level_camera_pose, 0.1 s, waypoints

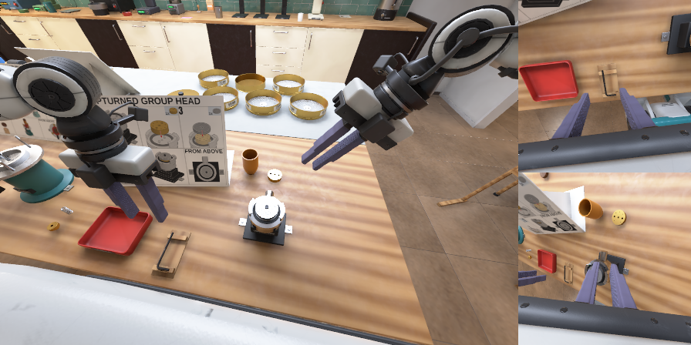R 122 285 274, -49 87 9, 85 50 -15, 22. L -250 353 178, -2 99 -17, 99 0 -13, 60. Base. Head 10 50. Camera 515, 0 77 64, 100 0 0
R530571319451587509585550485022 L438588294498599483599500487060 B500500500 E500500

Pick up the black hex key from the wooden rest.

R531571318451587509585550485021 L435605291497598483599500487060 E500499
